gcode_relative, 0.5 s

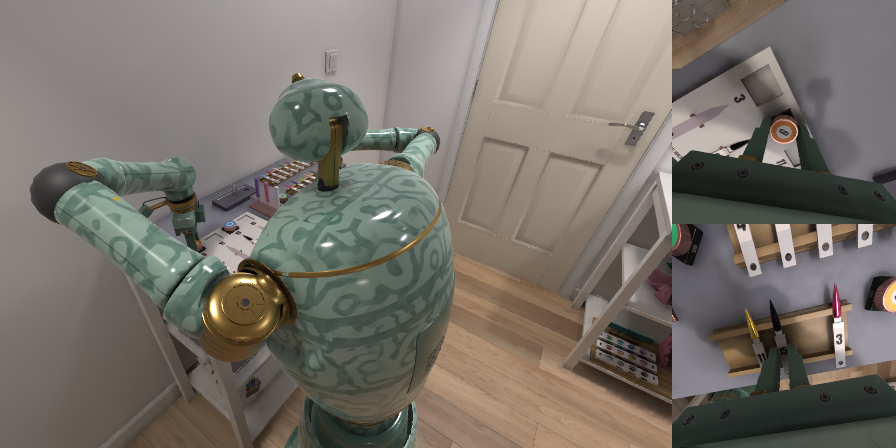R 376 -372 28, -1 1 -100, -1 -100 -1, 12. L 527 55 38, 0 0 -100, 77 -64 0, 36. Base. Camera -169 420 625, 44 -68 -59, -82 -57 3

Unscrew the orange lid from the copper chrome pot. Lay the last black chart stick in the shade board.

T1 G91 G1 X-2.3 Y29.7 Z41.0 A0.0 B0.0 C0.0 S0.0
T2 G91 G1 X-0.1 Y41.0 Z26.1 A0.0 B0.0 C0.0 S21.5
